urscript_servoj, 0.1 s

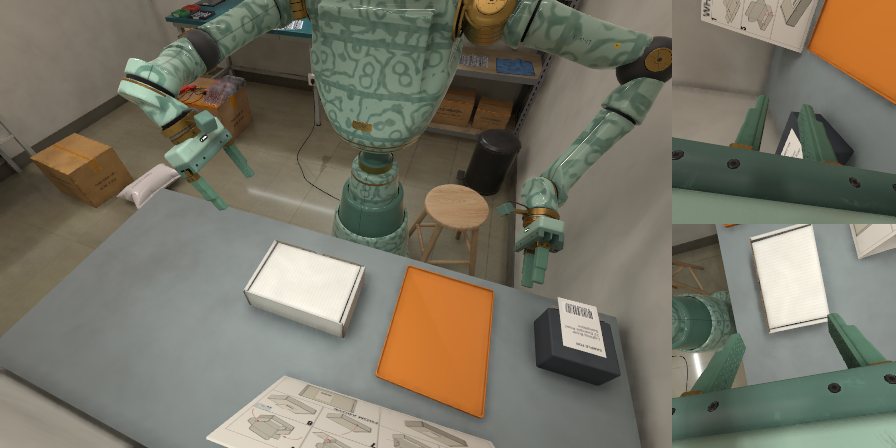R joints 80 23 -64 64 127 -106 -24, 570 -95 1116, -5 47 -88, 100 10 0, 88. L joints 45 85 -101 105 -47 -55 78, 413 497 950, 94 9 -32, -31 -11 -94, 33. Torso joints 426. Base. Camera 896 297 1534, -58 -30 -75, -44 90 -3
servoj([1.3898, 0.3965, -1.1105, 1.1189, 2.2087, -1.8505, -0.4147]) # right
rq_move(52) # right
servoj([0.7817, 1.4802, -1.7603, 1.8284, -0.8228, -0.9622, 1.3615]) # left
rq_move(179) # left
set_torso([0.426])
set_base([0.000, 0.000, 0.0000])

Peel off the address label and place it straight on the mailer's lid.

servoj([1.3899, 0.3972, -1.1106, 1.1198, 2.2088, -1.8506, -0.4143]) # right
servoj([0.6913, 1.5080, -1.7889, 1.6954, -0.9842, -1.0933, 1.6200]) # left
